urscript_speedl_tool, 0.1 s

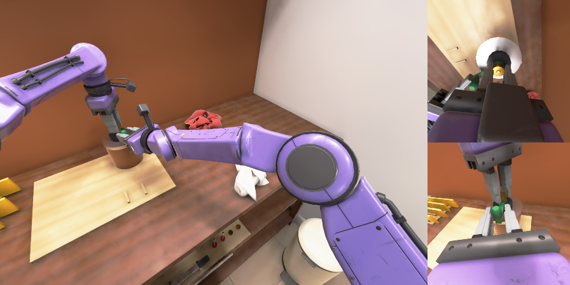R -281 364 463, -81 26 52, 53 -1 84, 27. L -334 364 509, 0 100 0, -9 0 100, 25. Base. Camera 531, 0 65 76, 100 0 0

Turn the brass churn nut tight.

speedl(in_tool([0.000, 0.000, 0.000, 0.00, 0.00, 0.00]), a=5) # right
rq_move(181) # right
speedl(in_tool([-0.001, 0.005, 0.000, -0.01, 0.02, 2.13]), a=5) # left
rq_move(254) # left
set_base([0.000, 0.000, 0.00])
